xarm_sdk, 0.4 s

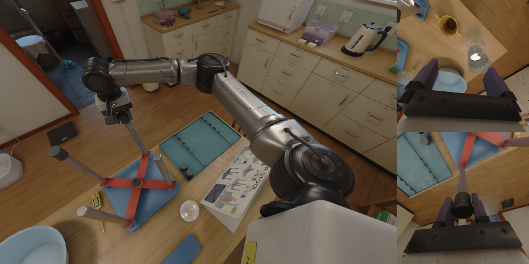R 590 -308 377, 1 0 -100, 65 76 1, 37. L 360 330 309, 0 0 -100, 0 100 0, 94. Base. Camera 187 -67 806, 22 -54 -82, -92 -38 0
right.set_servo_cartesian([589.5, -307.9, 376.6, 179.4, 0.2, 139.2])
right.set_gripper_position(330)
left.set_servo_cartesian([359.8, 330.0, 309.5, 180.0, 0.0, -180.0])
left.set_gripper_position(850)
base.move(0.0, 0.0, 0.0)

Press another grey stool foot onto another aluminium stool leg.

right.set_servo_cartesian([589.6, -307.6, 376.6, 179.9, 0.0, 139.2])
right.set_gripper_position(448)
left.set_servo_cartesian([360.2, 329.5, 309.8, 180.0, 0.0, -180.0])
base.move(0.0, 0.1, 0.0)
